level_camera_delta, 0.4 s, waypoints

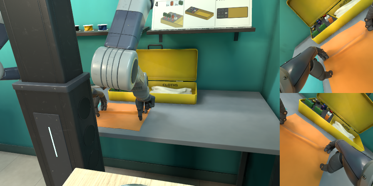R -17 462 833, -5 100 3, 25 -2 97, 46, tips 15 16 125, 24 77 125, 6 78 125, -10 40 66, -21 39 59. L -220 461 884, 5 100 0, -25 2 -97, 46, tips 15 -16 124, 24 -77 125, 6 -78 125, -10 -40 66, -22 -39 59. Base. Camera 480, -2 39 92, 100 6 0

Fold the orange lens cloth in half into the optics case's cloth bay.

R500496504500499500501t500500500i500500500m500501500r500500500l500500499 L501496504499500500501t500500500i500500500m500500500r500500500l500500500 B500500500
